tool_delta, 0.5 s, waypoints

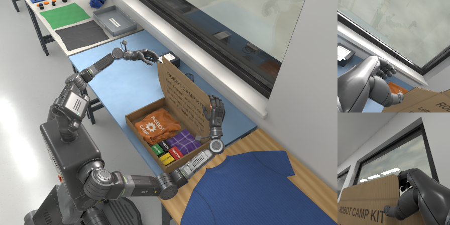R 195 1012 997, -29 10 95, 33 -92 20, 55, tips 15 14 124, 21 87 125, 4 81 125, -12 81 121, -28 83 109. L -85 1078 1423, 81 26 -53, -55 0 -84, 50, tips 15 -15 125, 21 -79 125, 4 -80 126, -13 -80 122, -27 -82 109. Base. Camera 1385, 0 74 68, 100 -1 0

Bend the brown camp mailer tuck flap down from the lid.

R497493501495504485522t500489500i500515499m500509500r500507500l500509499 L500500500500500500499t500500500i500500500r500500500l500500500 B500500500
